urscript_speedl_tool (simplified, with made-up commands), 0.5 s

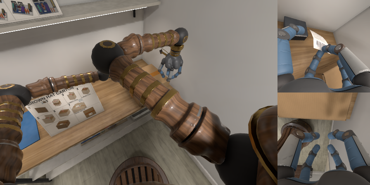R 215 541 581, 0 100 0, 99 0 -16, 42, tips 0 -30 179, 30 0 179, 0 31 179, -31 0 179. L -195 611 788, 15 43 89, 10 -90 42, 0, tips 0 5 175, 84 0 179, 0 -10 178, -85 0 179. Base. Camera 845, 0 78 62, 100 0 0

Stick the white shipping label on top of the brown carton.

right: speedl(in_tool([0.000, 0.000, 0.000, 0.00, 0.00, 0.00]), a=5)
right: rq_move(200)
right: set_thumb([0.000, 0.000, 0.000])
right: set_index([0.000, 0.000, 0.000])
right: set_middle([0.000, 0.000, 0.000])
right: set_ring([0.000, 0.000, 0.000])
left: speedl(in_tool([-0.192, 0.042, -0.129, 0.11, -0.75, 0.36]), a=5)
left: rq_move(255)
left: set_thumb([0.000, 0.000, 0.000])
left: set_index([0.000, 0.000, 0.000])
left: set_middle([0.000, 0.000, 0.000])
left: set_ring([0.000, 0.000, 0.000])
set_base([0.000, 0.000, 0.000])
